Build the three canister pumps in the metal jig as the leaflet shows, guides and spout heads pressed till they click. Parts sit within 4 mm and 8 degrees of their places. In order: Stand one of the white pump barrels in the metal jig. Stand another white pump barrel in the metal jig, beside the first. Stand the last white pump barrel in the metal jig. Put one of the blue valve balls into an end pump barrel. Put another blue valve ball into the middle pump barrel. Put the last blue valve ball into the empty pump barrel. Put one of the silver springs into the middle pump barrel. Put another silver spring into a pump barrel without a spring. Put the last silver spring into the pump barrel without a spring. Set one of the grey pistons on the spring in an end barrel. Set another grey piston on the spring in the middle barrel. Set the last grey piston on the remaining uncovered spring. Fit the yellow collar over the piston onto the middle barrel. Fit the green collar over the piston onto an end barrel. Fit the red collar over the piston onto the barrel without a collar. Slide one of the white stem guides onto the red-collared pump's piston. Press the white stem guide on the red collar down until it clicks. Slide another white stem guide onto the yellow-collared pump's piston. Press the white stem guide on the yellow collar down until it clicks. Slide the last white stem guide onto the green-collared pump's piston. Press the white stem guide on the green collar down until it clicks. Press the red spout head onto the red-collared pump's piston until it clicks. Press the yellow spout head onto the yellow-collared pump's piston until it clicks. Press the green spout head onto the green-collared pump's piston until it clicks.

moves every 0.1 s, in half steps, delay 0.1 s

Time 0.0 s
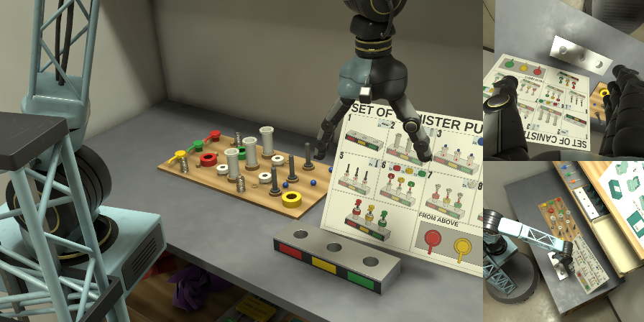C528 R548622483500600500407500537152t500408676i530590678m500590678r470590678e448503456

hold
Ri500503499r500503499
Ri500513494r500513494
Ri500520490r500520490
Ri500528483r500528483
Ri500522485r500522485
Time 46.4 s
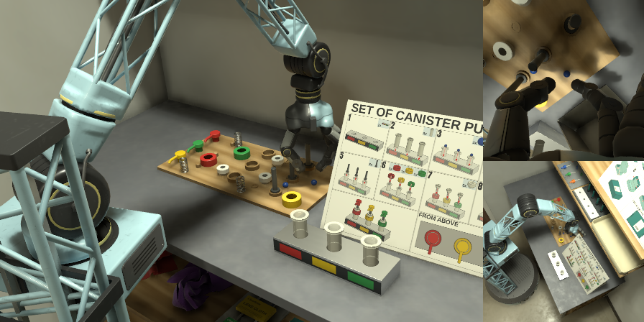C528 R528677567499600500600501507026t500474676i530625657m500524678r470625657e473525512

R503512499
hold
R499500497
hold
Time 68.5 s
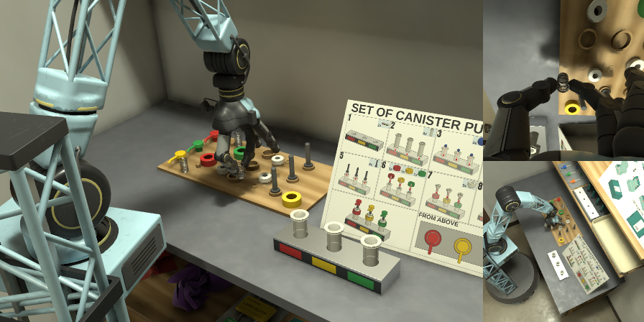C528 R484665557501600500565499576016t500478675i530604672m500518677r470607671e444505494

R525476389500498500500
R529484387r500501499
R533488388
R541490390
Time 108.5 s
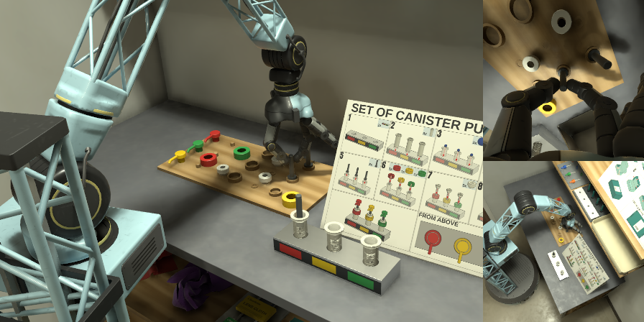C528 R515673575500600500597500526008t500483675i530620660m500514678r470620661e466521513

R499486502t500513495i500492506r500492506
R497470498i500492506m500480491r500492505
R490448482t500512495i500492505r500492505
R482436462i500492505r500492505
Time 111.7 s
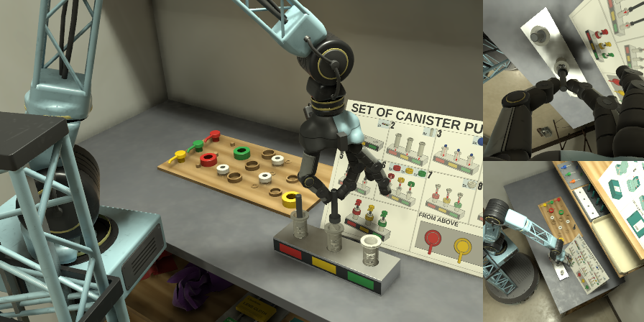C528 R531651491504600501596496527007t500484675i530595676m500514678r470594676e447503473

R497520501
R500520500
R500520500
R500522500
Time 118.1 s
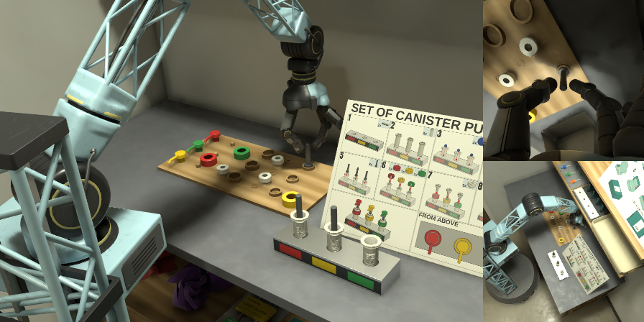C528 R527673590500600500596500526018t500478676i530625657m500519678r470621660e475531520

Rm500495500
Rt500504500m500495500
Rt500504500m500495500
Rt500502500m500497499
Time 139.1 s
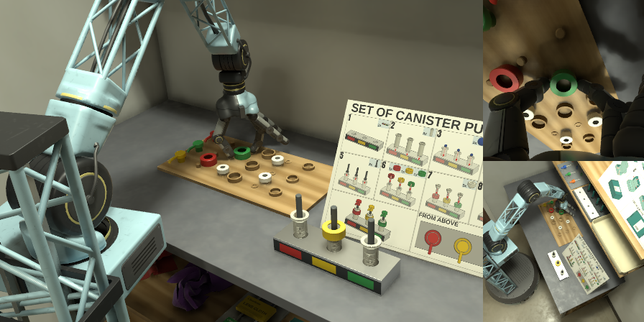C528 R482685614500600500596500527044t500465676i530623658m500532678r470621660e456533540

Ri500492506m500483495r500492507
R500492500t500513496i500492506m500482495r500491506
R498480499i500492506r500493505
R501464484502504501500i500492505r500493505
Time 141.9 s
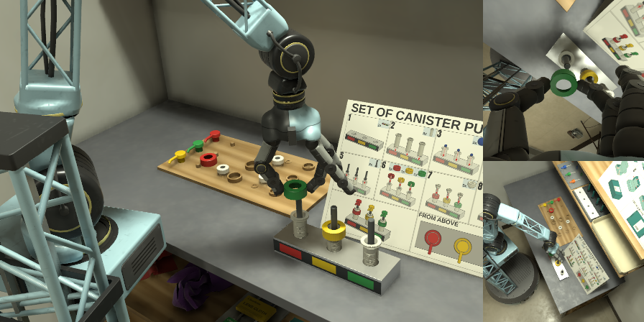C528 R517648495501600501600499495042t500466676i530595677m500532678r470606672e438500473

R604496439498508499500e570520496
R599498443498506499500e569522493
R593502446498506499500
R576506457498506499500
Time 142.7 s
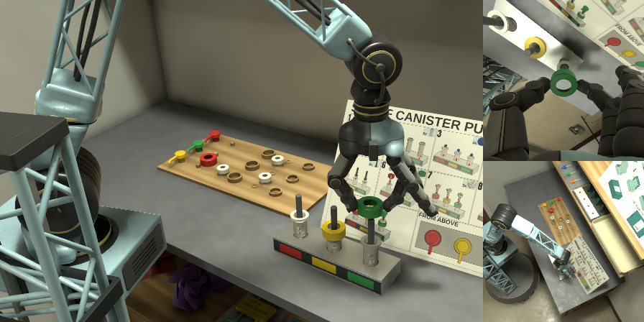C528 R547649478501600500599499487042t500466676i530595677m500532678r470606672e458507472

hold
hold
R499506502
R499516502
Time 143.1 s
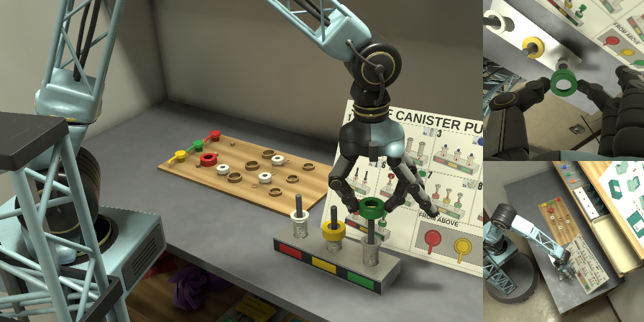C528 R547649478501600500599499486042t500466676i530595677m500532678r470606672e458507472

R499536502
R500550500
R500558500
R500552500
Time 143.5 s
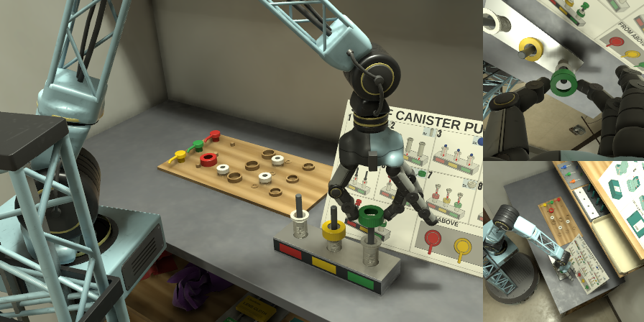C528 R547657478501600500599499486042t500466676i530595677m500532678r470606672e463509473

R500544500
R500534500
R500528500
R498526499
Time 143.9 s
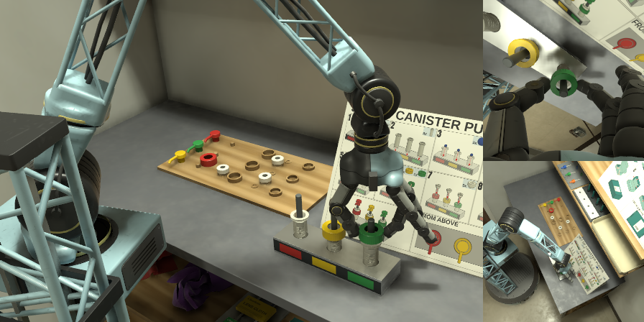C528 R547665478501600500599499486042t500466676i530595677m500532678r470606672e469512474

R498522499
R498520499
R499510502
hold
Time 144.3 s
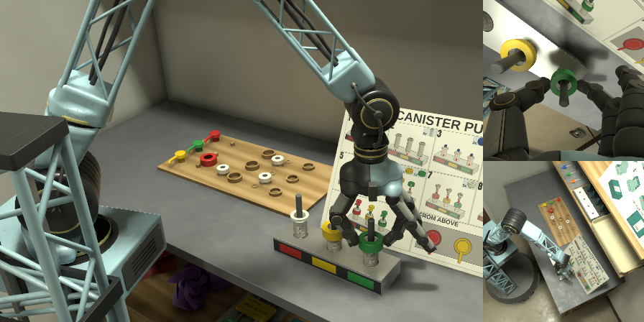C528 R547670478501600500599499486042t500466676i530595677m500532678r470606672e471514475

hold
R500500500
hold
hold
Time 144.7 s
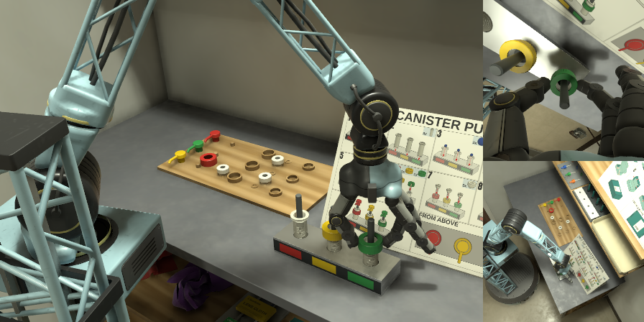C528 R547670478501600500599499486042t500466676i530595677m500532678r470606672e471514475

hold
R500498500t500508498m500487497r500501499
Rt500502499m500496499
R500498500t500499500m500501500r500501500
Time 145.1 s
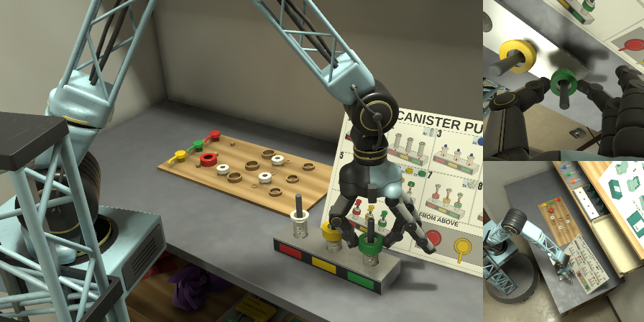C528 R547670478501600500599499486042t500466676i530595677m500532678r470605672e471513475

hold
Rt500499500
Rt500499500m500501500
Rt500496500m500503500r500499501
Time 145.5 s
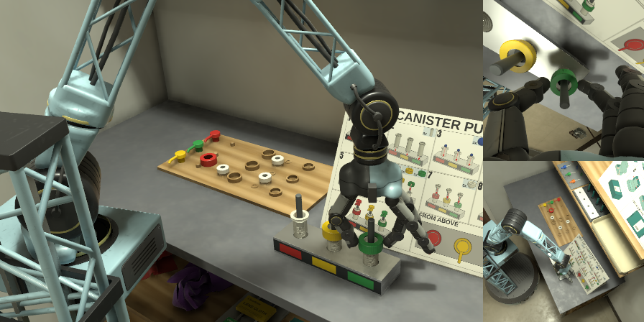C528 R547669478501600500599499486046t500464676i530595677m500534678r470606672e471513475

R500496500t500497500m500502500r500501500
R500484500t500495500i500509496m500505500r500505497
R500464500t500495500i500517491m500505500r500509494
R497438501i500518489r500514489
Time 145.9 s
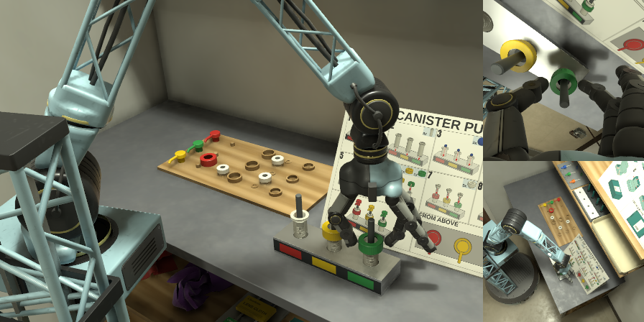C528 R547667478501600500599499486053t500461676i530599675m500538678r470608670e469512474

R490422508t500497500i500514490
R474420526i500513490r500508493
R454432544499502502500i500511491r500507494
R432456563499506502500i500508493
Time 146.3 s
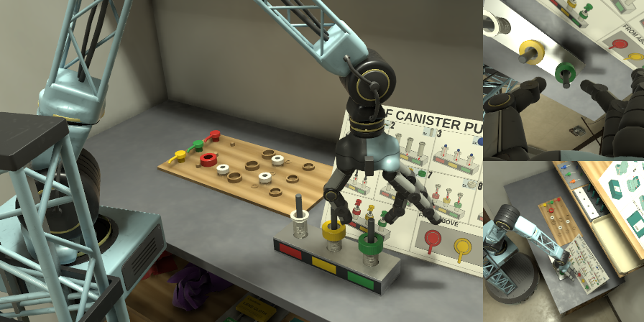C528 R544653481502600500599498486059t500458676i530618662m500540678r470620660e455506474

R420478574499508502500
R414498580501506503500i500502498
R416506581502506501500
R418512580502508501500i500501500
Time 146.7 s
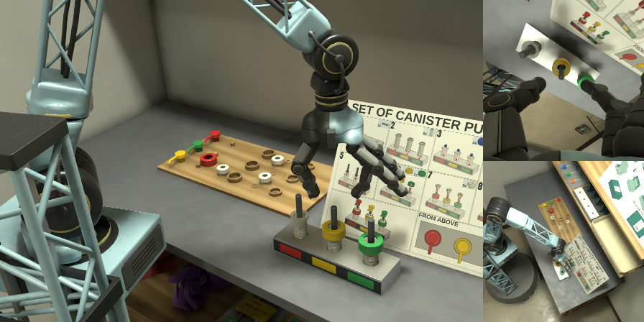C528 R528649496501600499598499482060t500457676i530624657m500540678r470624657e443502477

R419514583502508501500
R423518588501506503500e481496511
R428520591501504503500
R431520591502504501500
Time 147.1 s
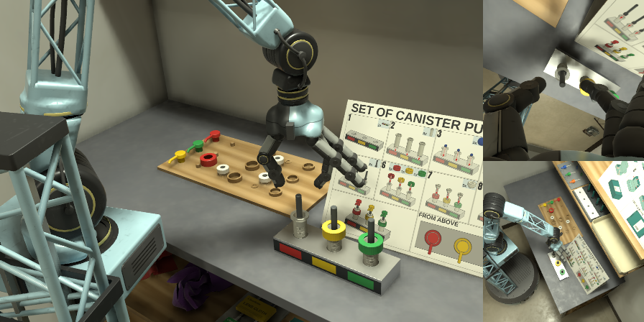C528 R512652513501600499597499477060t500457676i530625657m500540678r470624657e438501479

R433520595502504501500
R436522597502504501500
R441526597502506501500
R442526599502506501500
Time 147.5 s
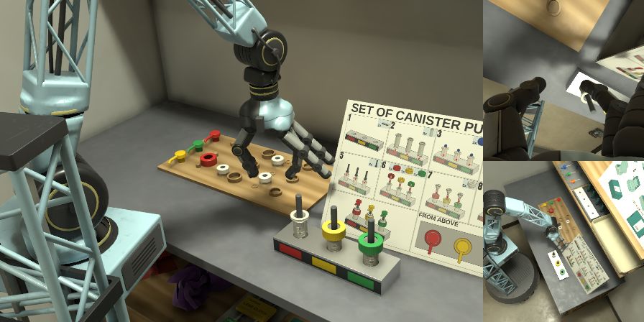C528 R499656532501600499597499474060t500457676i530625657m500540678r470624657e438502486

R443526601502506501500
R446526601502506501500
R448528600
R447528599502504501500
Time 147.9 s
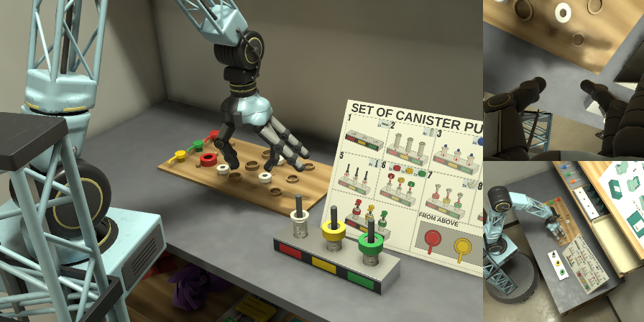C528 R487662552500600499595500469060t500457676i530625657m500540678r470624657e440505498

R447528602e513522561
R446528601e509524563
R447528602e505528565
R447530602501500498500e500530569
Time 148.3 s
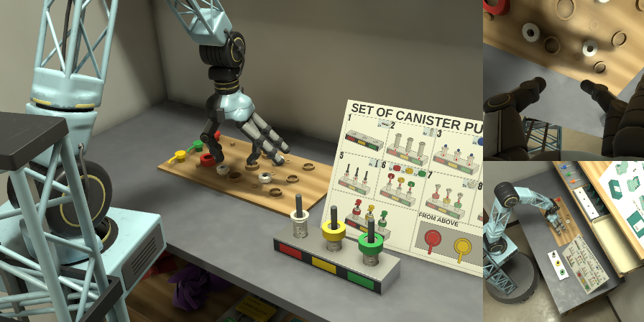C528 R477667572500600499595500468060t500457676i530625657m500540678r470624657e442510511

R449530600
R448530600
R448528597
R451528592
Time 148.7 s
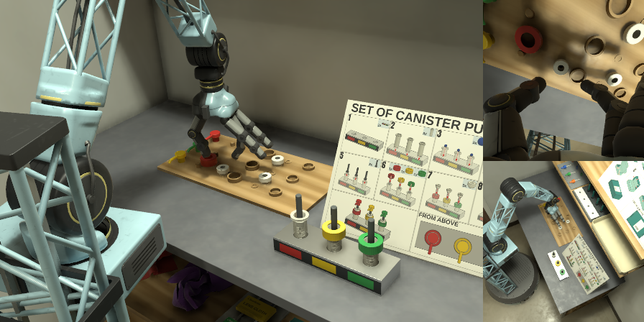C528 R466673593500600499595500468060t500457676i530625657m500540678r470624657e440518526

R457524580
R472518558
R481510536
R493504514
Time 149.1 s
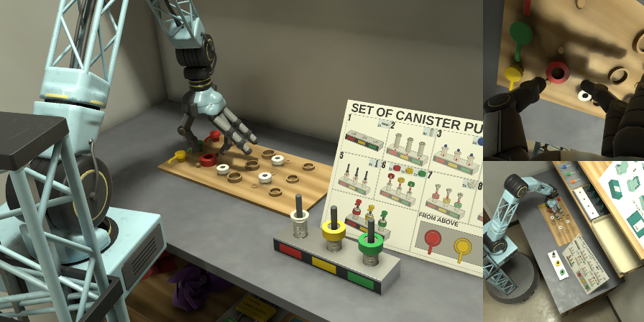C528 R459678608500600499595500468060t500457676i530625657m500540678r470624657e438523535

hold
hold
hold
hold
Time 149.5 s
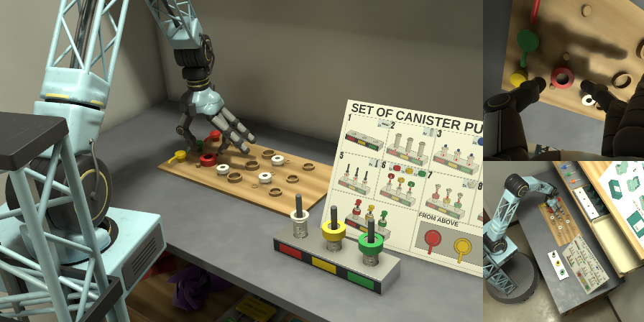C528 R458678609500600500595500468060t500457676i530625657m500540678r470624657e438523536

R498506499
R498516499
R498524499
R498528499t500501500m500498500
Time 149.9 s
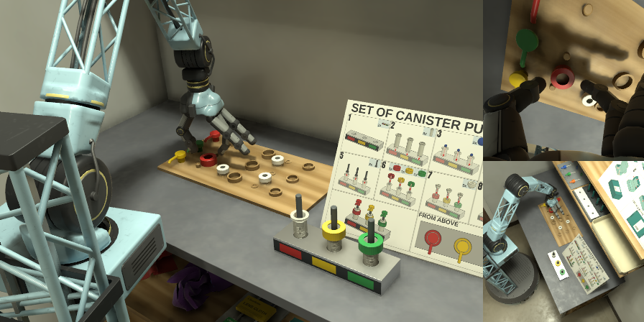C528 R458680609500600500595500468060t500457676i530625657m500540678r470624657e439524537

R498524499t500505500m500495500
R500520500
R500512500m500495500
Rt500505500m500495500
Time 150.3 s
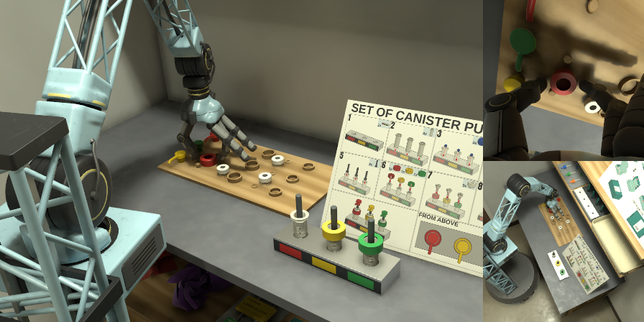C528 R458685609500600500595500468052t500461676i530625657m500536678r470624657e439527540

Rt500505500m500495500
Rm500495500
Rt500505500m500495500
Rt500503499i500499501m500494498r500499501
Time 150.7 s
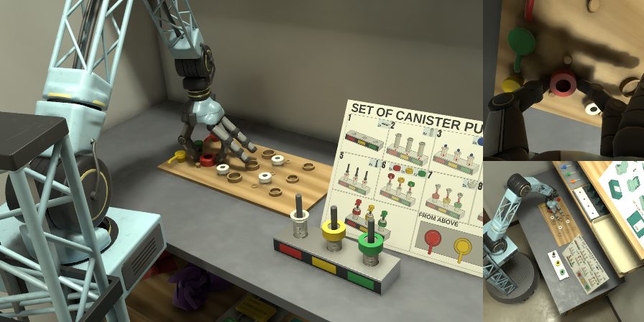C528 R458685609500600500595500468044t500465676i530625657m500532678r470624657e439527540

Rt500507498i500496504m500487496r500493506
Rt500511497i500491507m500482494
Ri500491507r500492506
R501492498t500512497i500492506m500483495r500492506
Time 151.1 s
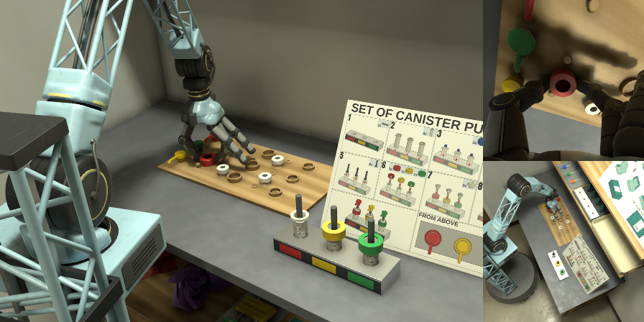C528 R458685609500600500595500468042t500465676i530617663m500530677r470618663e439527540

R501482498i500492506r500492506
R507464486i500492505r500492505
R516450465500496500500i500492505r500492505
R528442439500492500500i500492505r500492505
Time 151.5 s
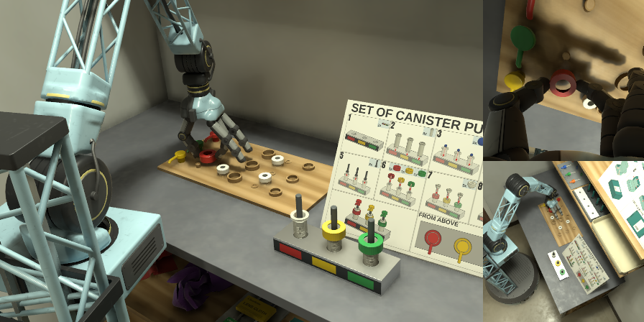C528 R459679606500600500595500468041t500466675i530607670m500530677r470607670e439522534

R535446418500488500500i500492505r500492505e512452419
R540456407500486500500i500493504r500492504
R543464402499486502500
R542470400499488502500
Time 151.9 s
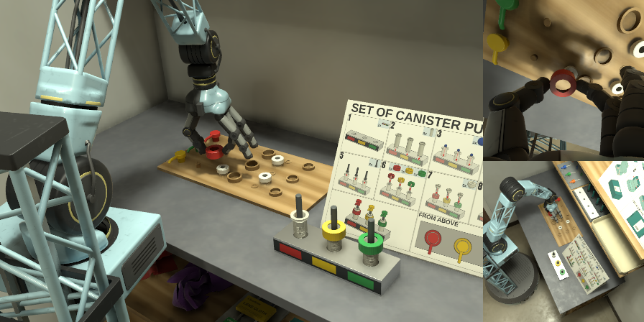C528 R467669588501600501597500477041t500466675i530599675m500530677r470598675e440513518

R544474400499488502500i500498501r500496501
R545474398498488499500
R547474399498486499500
R546476401497486501500
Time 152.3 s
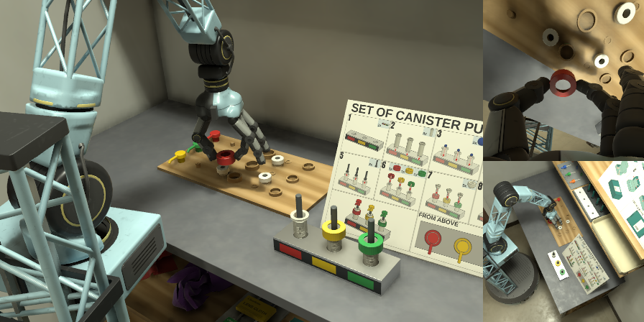C528 R476664568501600501599499486041t500466675i530598675m500530677r470594676e440507503

R550476401497488501500
R552476403499490502500
R552476403500490500500
R555476405498490499500
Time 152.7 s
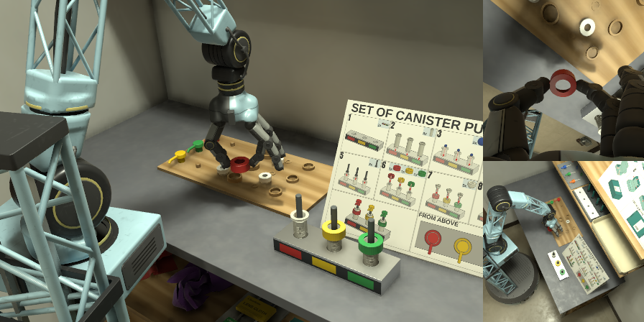C528 R486660548500600501600500494041t500466675i530598675m500530677r470594676e438503490

R557476406498488499500
R560476408498486499500
R562476406497484501500
R563476408497484501500
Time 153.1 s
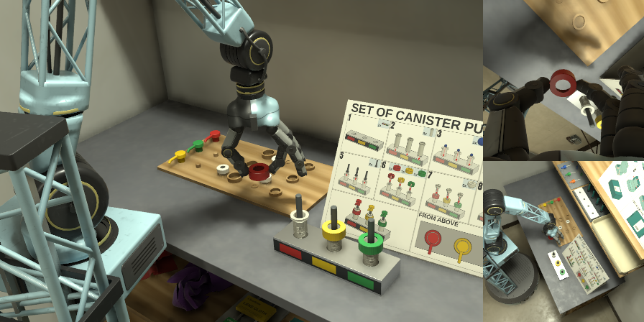C528 R498655529501600501600499504041t500466675i530598675m500530677r470594676e436501481

R564476410498484499500
R563478412498486499500
R558478419498488499500
R547484435498492499500
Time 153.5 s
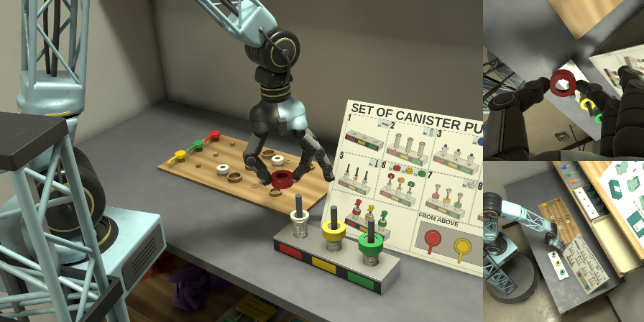C528 R510650511501600501599499514041t500466675i530598675m500530677r470594676e436500476

R531488456
R516494475498498499500
hold
hold
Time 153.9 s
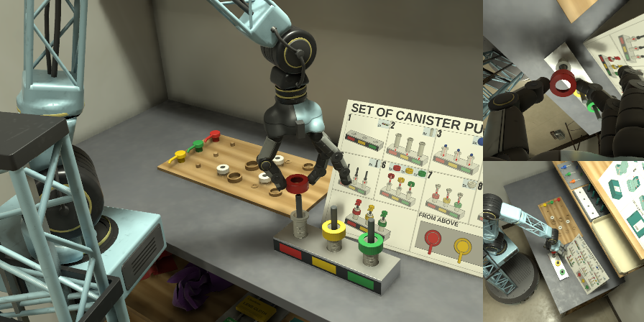C528 R514649505501600501599499517041t500466675i530598675m500530677r470594676e436500475

hold
R502508501
R502518501
R501536503
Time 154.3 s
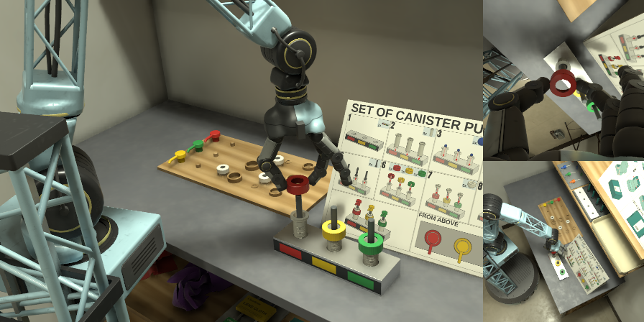C528 R515650505501600500599499517041t500466675i530598675m500530677r470594676e438500475

R499548502
R500556500
R500554500
R498544499
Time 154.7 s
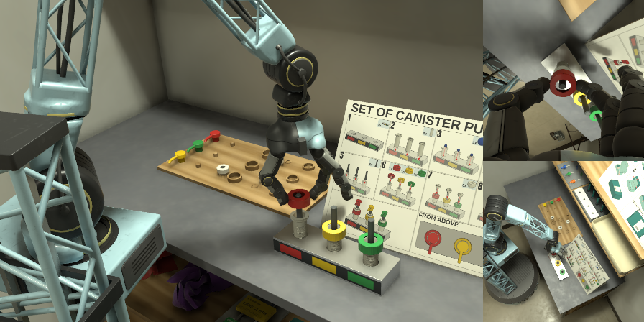C528 R515661505501600500599499517041t500466675i530598675m500530677r470594676e446503478

R498534499500500500500e531510504
R500528500
R500526500
R499524502
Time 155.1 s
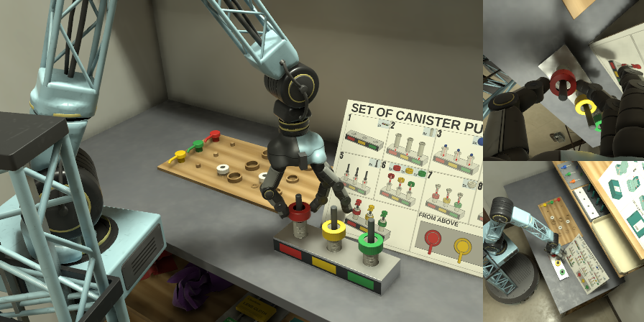C528 R515667505501600500599499517041t500466675i530598675m500530677r470594676e452505480

R499518502
R500512500
R500504500
hold
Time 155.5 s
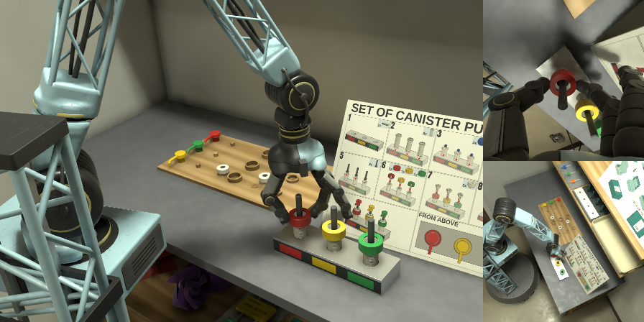C528 R515670505501600500599499517041t500466675i530598675m500530677r470594676e454506481

hold
hold
Rt500506498m500491498
R500498500t500499500m500499500
Rm500501500
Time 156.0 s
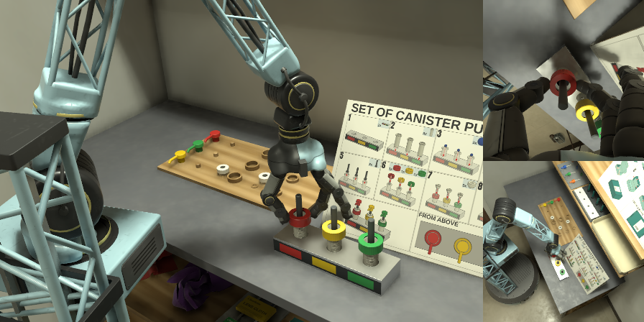C528 R515670505501600500599499517043t500465675i530598675m500531678r470594676e454506481

hold
Rt500499500m500501500
Ri500502499m500501500r500502499
Rt500495500i500503498m500505500r500504498
R498496499t500494500i500515491m500507500r500514493
R498484499i500519488r500522488
R500468500t500503500i500522484m500498500r500526483
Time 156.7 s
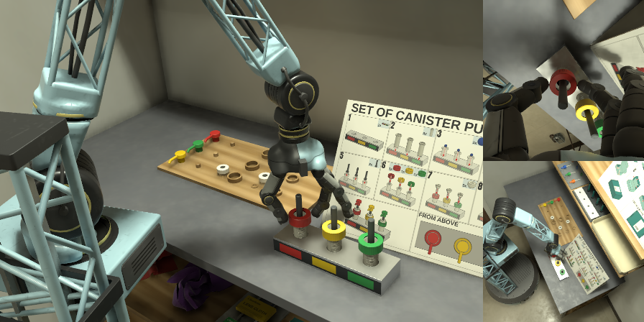C528 R514669505501600500599499517054t500460675i530606671m500538678r470603672e453505480

R498452503500498500500t500503500i500514489m500494500r500516488
R490448512500494500500t500500501i500508493m500500501r500509492
R471458533500486500500t500501500m500499500
R451470556499478502500t500503500i500501499m500496499r500501499
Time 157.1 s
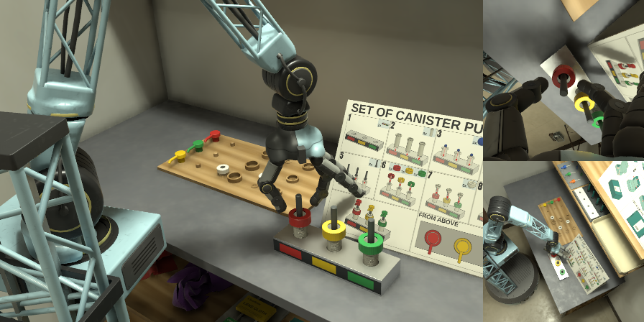C528 R513660507502600500598498519052t500461676i530624658m500536678r470623658e444502478

R434478574499474502500t500501500m500499500r500501500
R431482584499474502500t500501500m500499500
R440490595502474501500t500501500m500501500
R456502603501476503500
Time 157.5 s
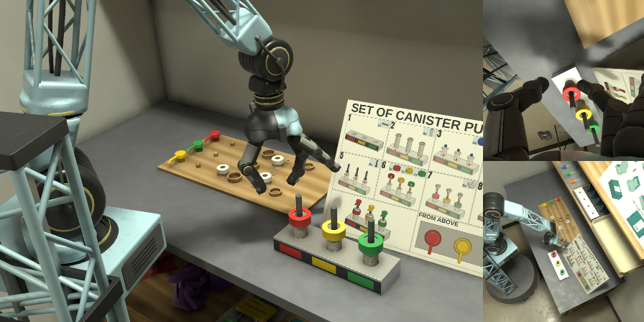C528 R500656522501600500593499536048t500462676i530624657m500534678r470625657e437501480

R481518609501484503500
R500530610t500501500
R515538608502498501500
R523540606503496499500e565538564
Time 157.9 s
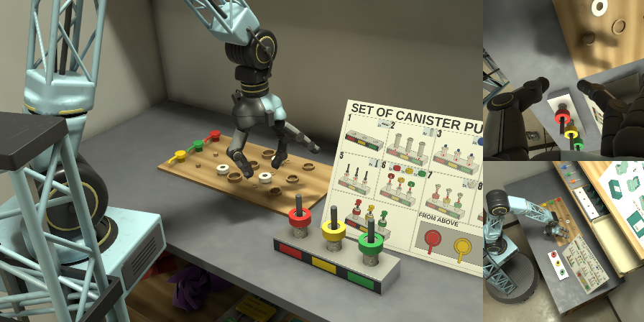C528 R497659543500600499589500545048t500463676i530624657m500534678r470625657e446505492

R525540607501494498500e563542565
R523538606501492498500e556544568
R520536609503490499500
R520534609503486499500
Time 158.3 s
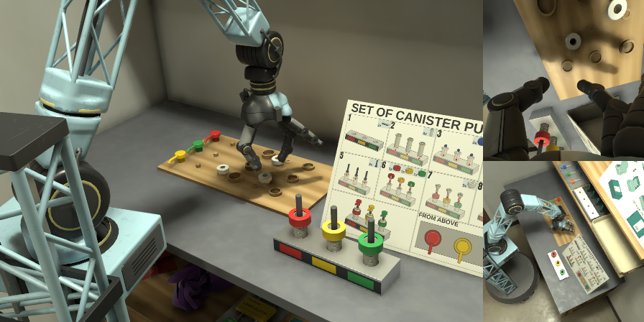C528 R502667565500600499587500549047t500463676i530624657m500534678r470625657e457514506

R520534609501486498500
R518532608501488498500
R515532601501488498500
R513528585503488499500
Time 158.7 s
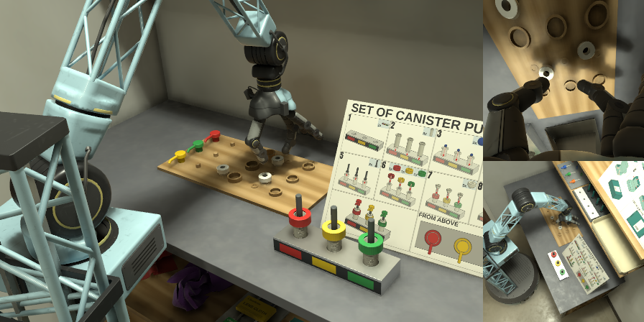C528 R506673587500600499582501557047t500463676i530624657m500534678r470625657e464524520

R508524560503490499500
R506516535503492499500
R503506514
hold
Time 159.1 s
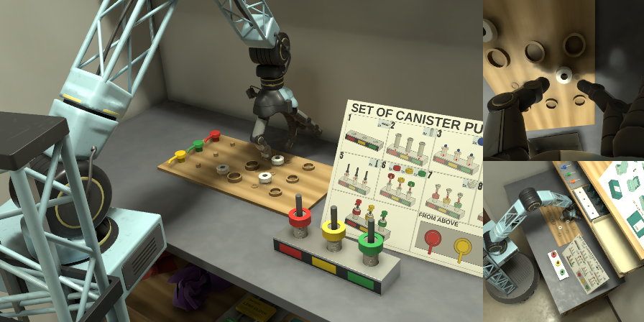C528 R507678598500600500578500562047t500463676i530624657m500534678r470625657e467530526

hold
hold
R498508499
R497516498
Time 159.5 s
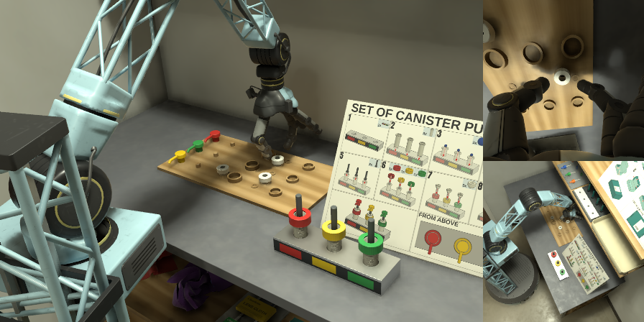C528 R507678598500600500578500562047t500463676i530624657m500534678r470625657e467529526

R497526498
R498530499t500502500m500499500
R498528499t500505500m500496500
R498520499
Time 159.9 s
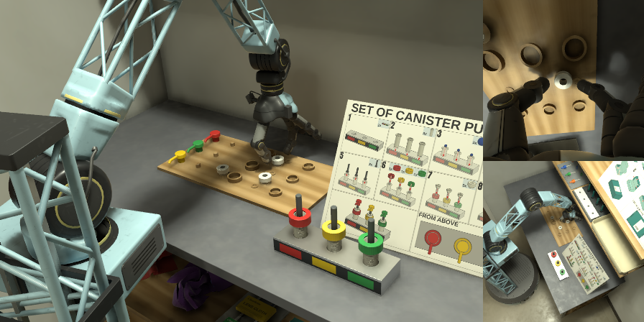C528 R507683598500600500578500562046t500464676i530624657m500534678r470625657e469532528

R500510500t500505500m500496500
Rt500505500m500496500
Rt500505500m500496500
Rt500505500m500496500
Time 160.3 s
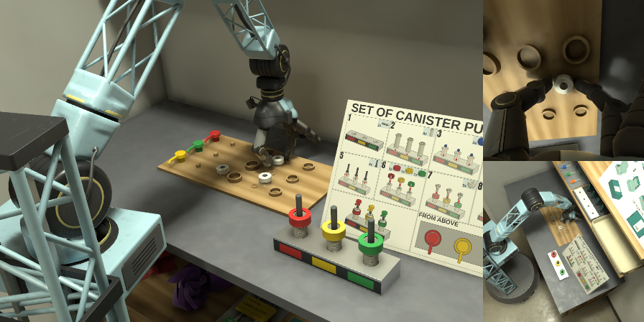C528 R507685598500600500578500562036t500470676i530624657m500529678r470625657e469533528

Rt500505500m500496500
Rt500500501m500501500
Rt500504499i500498502m500492498r500498502
Rt500510497i500493506m500484495r500494505
